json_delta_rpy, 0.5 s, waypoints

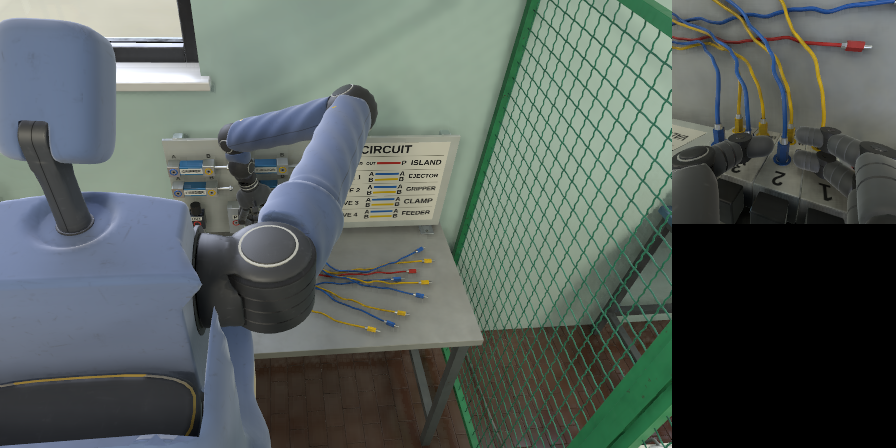R 847 -211 127, 11 -24 -97, -2 97 -24, 23, tips 0 -23 159, 15 22 160, -15 22 160. Base. Camera -428 -253 1289, 73 -11 -68, -11 -99 5

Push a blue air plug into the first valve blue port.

{"arm": {"position": {"x": -42.6, "y": 22.8, "z": 28.7}, "rotation": {"roll": 1.5, "pitch": -0.2, "yaw": 10.6}, "thumb": {"thumb_x": 0.0, "thumb_y": -0.5, "thumb_z": -0.4}, "index": {"index_x": 0.0, "index_y": 0.3, "index_z": -0.2}, "middle": {"middle_x": 0.0, "middle_y": -0.6, "middle_z": 0.1}}}
